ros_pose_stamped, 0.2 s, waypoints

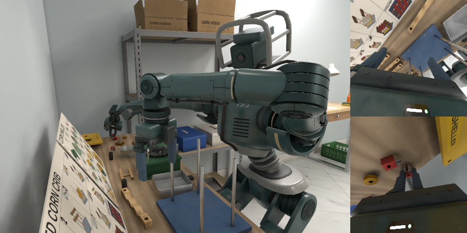R 420 -814 24, 3 -54 -84, 88 -38 28, 18. L 460 129 201, 0 -1 -100, -87 -50 0, 110. Base. Camera 648 637 455, -42 -88 -22, -90 43 -2
right_pose: {position: {x: 0.4196, y: -0.8139, z: 0.0241}, orientation: {x: 0.821, y: 0.498, z: -0.130, w: 0.249}}
right_gripper: {position: 0.0176}
left_pose: {position: {x: 0.4600, y: 0.1287, z: 0.2013}, orientation: {x: 0.865, y: -0.502, z: 0.002, w: 0.002}}
left_gripper: {position: 0.1100}
base: {forward: 0.0000, left: 0.0000, turn_left: 0.000}

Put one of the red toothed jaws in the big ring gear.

right_pose: {position: {x: 0.4212, y: -0.8002, z: 0.0539}, orientation: {x: 0.821, y: 0.497, z: -0.129, w: 0.249}}
right_gripper: {position: 0.0004}
left_pose: {position: {x: 0.4599, y: 0.1287, z: 0.2015}, orientation: {x: 0.865, y: -0.502, z: 0.002, w: 0.002}}
base: {forward: -0.0001, left: 0.0000, turn_left: 0.000}
